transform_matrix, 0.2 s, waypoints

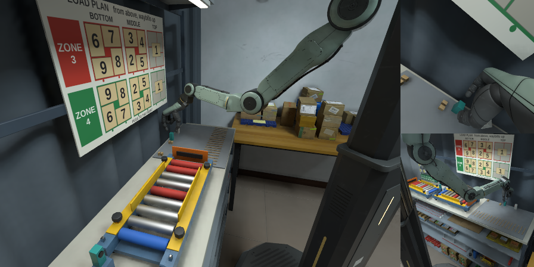R 672 392 939, 0 0 -100, 66 75 0, 24, tips 19 26 149, 20 86 150, 8 52 90, -13 48 80. Base. Camera -343 676 1385, 83 -38 -41, -41 -91 2
matrix: -0.753 0.658 -0.002 0.672 0.658 0.753 0.001 0.392 0.002 0.000 -1.000 0.939; gripper: 0.024; thumb: 0.019 0.026 0.149; index: 0.020 0.086 0.150; middle: 0.008 0.052 0.090; ring: -0.013 0.048 0.080
base: 0.000 0.000 0.000

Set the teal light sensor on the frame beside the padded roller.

matrix: -0.750 0.662 -0.001 0.672 0.662 0.750 0.002 0.392 0.002 0.000 -1.000 0.936; thumb: 0.019 0.027 0.149; index: 0.020 0.085 0.150; middle: 0.008 0.052 0.089; ring: -0.013 0.048 0.079
